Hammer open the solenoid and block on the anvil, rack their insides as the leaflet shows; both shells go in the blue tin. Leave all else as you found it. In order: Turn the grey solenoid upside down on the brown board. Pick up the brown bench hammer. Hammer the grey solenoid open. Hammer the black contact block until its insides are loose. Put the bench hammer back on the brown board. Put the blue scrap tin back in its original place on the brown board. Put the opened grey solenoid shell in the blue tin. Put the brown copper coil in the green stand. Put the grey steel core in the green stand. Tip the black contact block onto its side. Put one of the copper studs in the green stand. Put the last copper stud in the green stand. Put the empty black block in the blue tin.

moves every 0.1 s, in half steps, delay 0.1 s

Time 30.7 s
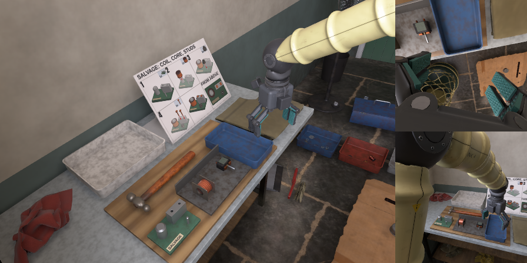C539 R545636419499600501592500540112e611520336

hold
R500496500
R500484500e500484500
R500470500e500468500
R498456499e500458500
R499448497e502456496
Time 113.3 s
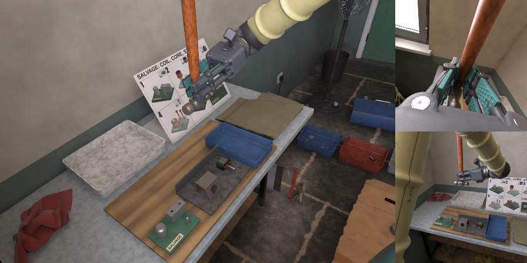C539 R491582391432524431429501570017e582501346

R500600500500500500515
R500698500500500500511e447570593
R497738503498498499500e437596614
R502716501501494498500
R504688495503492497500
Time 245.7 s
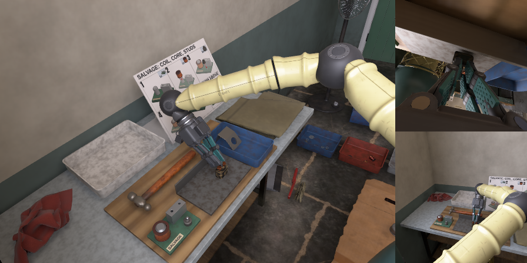C539 R501662411556570456562500578019e583588416

hold
hold
hold
R490480507502502501500
R483462512505508502500
R491464511516528503500
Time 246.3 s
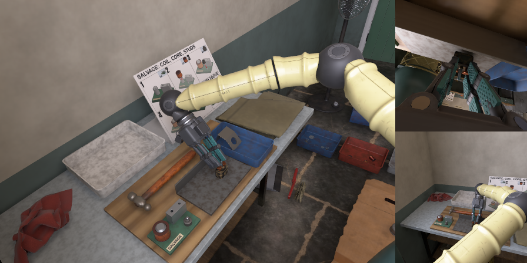C539 R501660411555571456563500578022e583587416

R505478504527548503500
R514490502533558504500
R515494500535560505500
R516494498535560505500e574438496
R516494498535560505500
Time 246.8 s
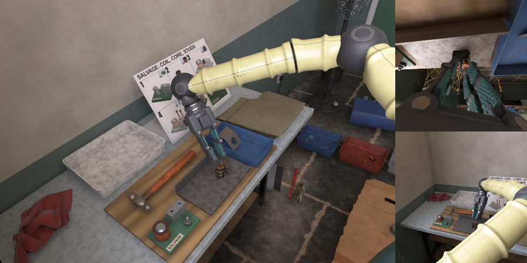C539 R501655413534584457589486543022e597576416

R516494498534560507500
R515496500534560507500
R517494501533560504500
R515492500533560504500
R515494500535558505500e528422462
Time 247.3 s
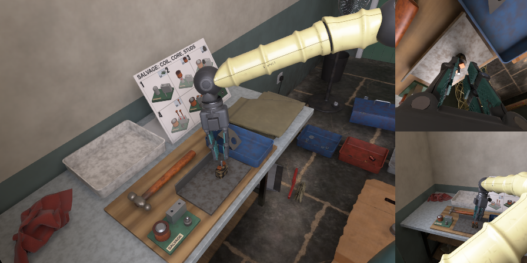C539 R505654413512595472598485489022e613559412

R515494500532554506500e515422456
R513494499524544504500
R509496500517532501500
R506498501511518500500
hold
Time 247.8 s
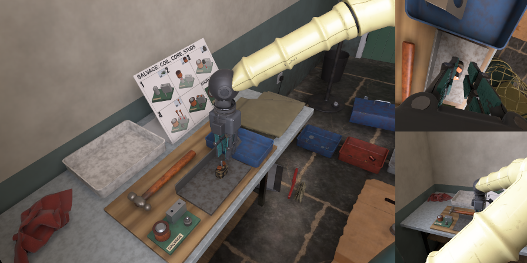C539 R510653413500600499580499440022e617541402

hold
hold
R497520501500500500505
R497540501
R499544502
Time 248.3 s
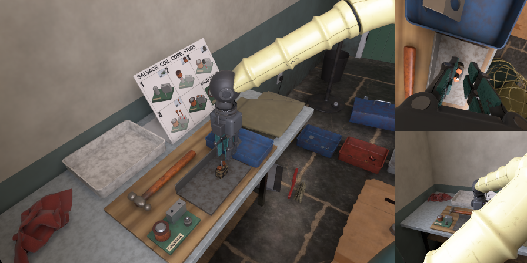C539 R510654413500600501578500438027e616541402

R500534500
R501516498
hold
R500500500
hold
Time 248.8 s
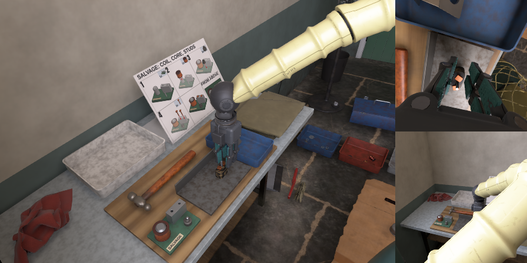C539 R510661413500600501578500438027e614544404

R500500500500500500473
hold
hold
hold
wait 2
R500482500
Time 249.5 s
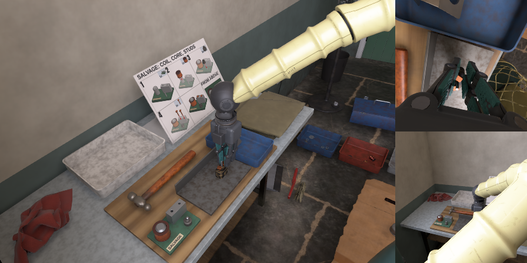C539 R510661413500600501578500438015e614544404

R500466500
R498454499e510478487
R499450497e508478486
R495434496e515474482
R490426489e509470480
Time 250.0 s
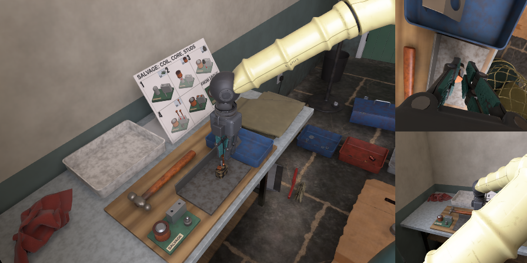C539 R510652413500600501578501438015e617540402

R466448458e477472479
R436480427e439478479
R422504414e418486478
R422508410e416490477
R424510411e416492477
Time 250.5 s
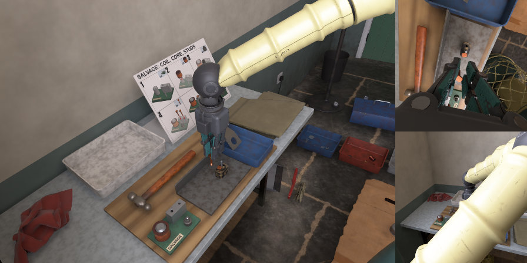C539 R498642400500600501578500438015e607533396

R424510411e415494475
R423512413e415498470
R428510417e420500468
R441510432
R457512450
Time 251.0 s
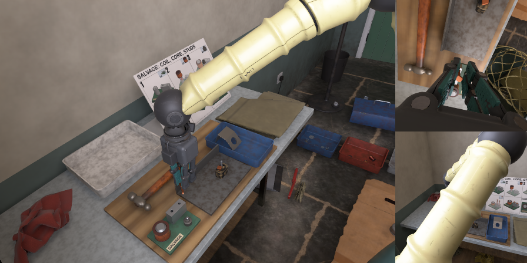C539 R479645378501600501578500438015e583531388

R477518474
R493522492
R501514498
R502504501
hold
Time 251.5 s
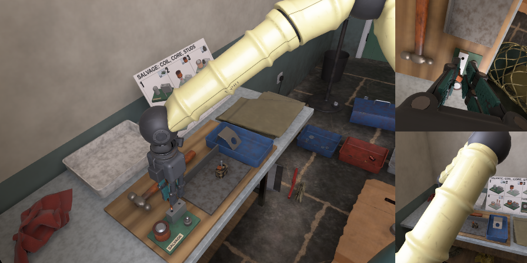C539 R471649369500600501578500438015e575533386

R500500500
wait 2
R499506497
R497512497
R496516498
R498514499
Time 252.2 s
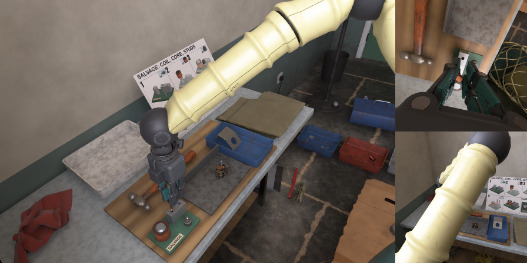C539 R471650369500600501578500438015e574534386

R500508500
hold
hold
R501510498
R501520498e490504498
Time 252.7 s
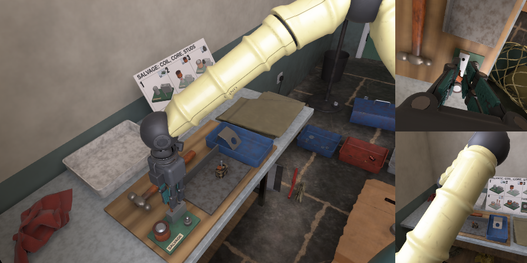C539 R471653369500600501578500438015e574535386

R500524500e487506499
R498522499e488508501
R500522500e490508502
R500520500
R500512500
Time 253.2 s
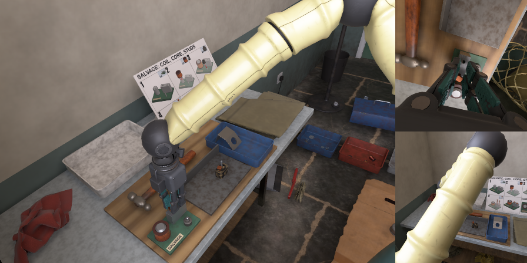C539 R471659368500600501578500438014e571537386

hold
hold
R500500500500500500515
R500500500500500500512
hold
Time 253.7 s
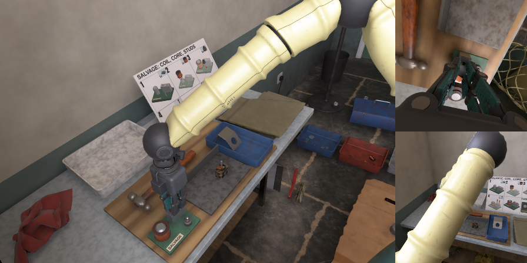C539 R471660369500600501578500438015e570538387

hold
hold
hold
R500476500
R505454504
R525448527
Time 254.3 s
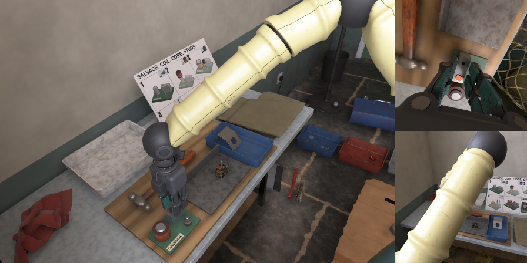C539 R471659369500600501578500438027e571537387

R548460554e567484517
R567480576e578492526
R578498585e583504535
R580506591e584510538
R580510591e582514533
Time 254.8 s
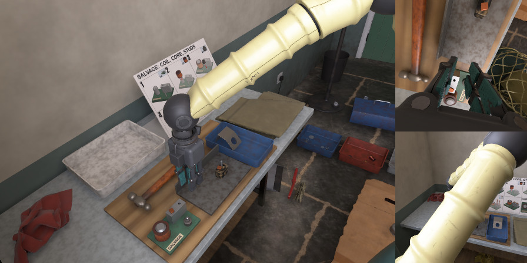C539 R484650384500600501578501438027e590534392

R574508584e575514527
R568506577e569514522
R552504561e553510515
R537504541e533508509
R517500521
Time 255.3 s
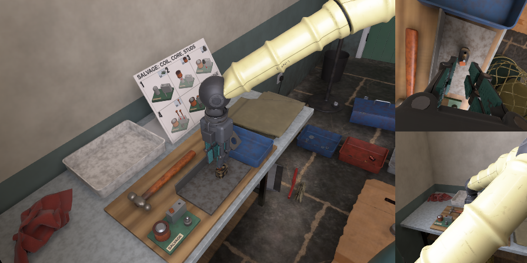C539 R504652406499600500578501438027e610538400

hold
R500500500
hold
hold
hold
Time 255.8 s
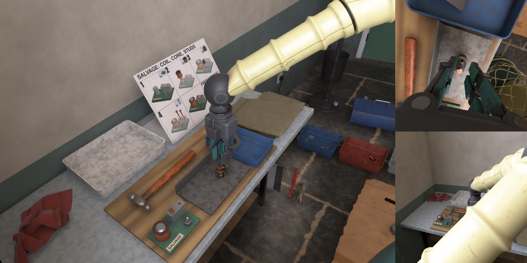C539 R506652409500600501578500438027e612538400

R499520497500498500500
R499540497
R500544500
R498532499
R501516498
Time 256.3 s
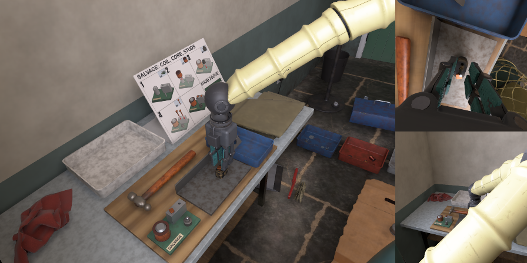C539 R506660409500600500579500438027e610541402

R500504500
hold
hold
R500500500500498500473
hold
hold
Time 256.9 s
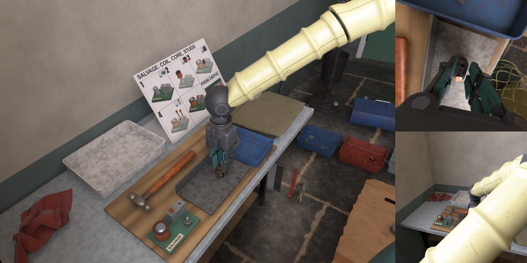C539 R506661409500600501579500439025e610542403

hold
hold
hold
R498480499
R498462499
R501450498
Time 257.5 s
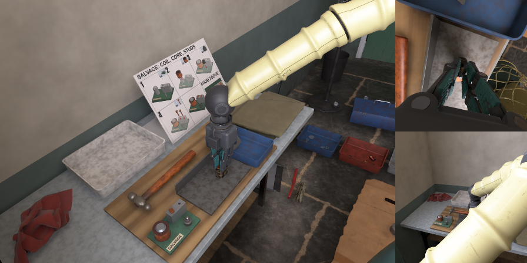C539 R506660409500600500579500439015e610542402

R496448494e509474484
R476450476
R454456451501502498500
R433476426
R420492409500502500500e416482471
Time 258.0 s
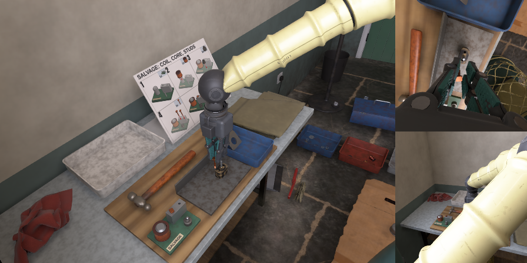C539 R501647403500600501579500439015e609535398

R416500405e409486468
R418500408499502502500e414492468
R430502422e427496472
R446504440e443500476
R471514467e466506489
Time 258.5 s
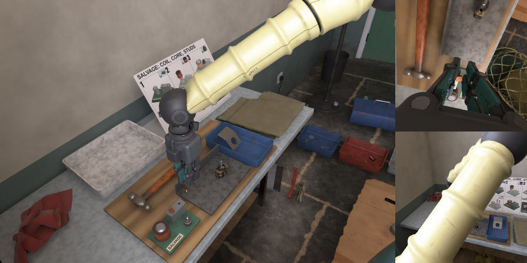C539 R479646379501600501578500437015e585532389

R492522490e482510501
R500516500
hold
hold
hold
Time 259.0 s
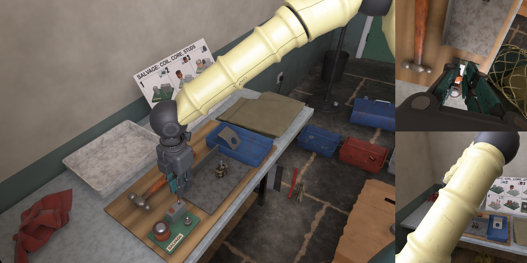C539 R476649375500600501578501437015e580533388

R500500500
hold
R500502500
R500510500
R501514498
R501514498
R500510500
